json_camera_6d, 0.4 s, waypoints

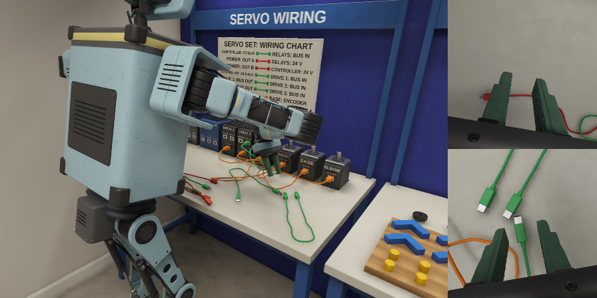R 195 90 1161, 27 96 -9, -82 18 -54, 34. L -334 -188 1517, 20 83 51, 67 26 -69, 25. Base. Camera 566, 2 -94 -34
{"right": {"position": [0.195, 0.090, 1.161], "rotation": [0.504, -0.220, -0.835, -0.822, 0.175, -0.542], "gripper": 0.034}, "left": {"position": [-0.334, -0.188, 1.517], "rotation": [0.714, -0.486, 0.505, 0.670, 0.265, -0.693], "gripper": 0.025}, "base": [0.000, 0.000, 0.000]}

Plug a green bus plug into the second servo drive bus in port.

{"right": {"position": [0.197, 0.118, 1.190], "rotation": [0.485, -0.216, -0.848, -0.835, 0.173, -0.522], "gripper": 0.034}, "left": {"position": [-0.334, -0.188, 1.517], "rotation": [0.714, -0.486, 0.504, 0.670, 0.265, -0.694], "gripper": 0.025}, "base": [0.000, 0.000, 0.000]}
